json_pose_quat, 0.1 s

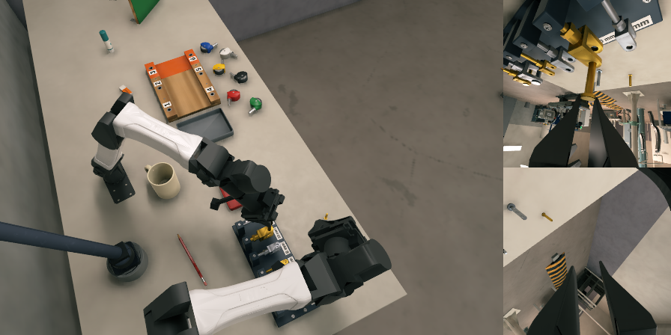R 445 -248 1015, 61 62 -50, -18 72 67, 30. L 368 -141 943, 40 -54 -74, 81 58 2, 17. Camera 178 -439 1779, 24 47 -85, 85 -52 -4
{"right": {"position": [0.445, -0.248, 1.015], "rotation": [0.333, 0.038, 0.865, 0.373], "gripper": 0.030}, "left": {"position": [0.368, -0.141, 0.943], "rotation": [0.324, 0.430, 0.828, -0.158], "gripper": 0.017}}

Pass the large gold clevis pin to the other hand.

{"right": {"position": [0.445, -0.247, 1.015]}, "left": {"position": [0.368, -0.141, 0.937], "rotation": [0.325, 0.430, 0.827, -0.158], "gripper": 0.015}}
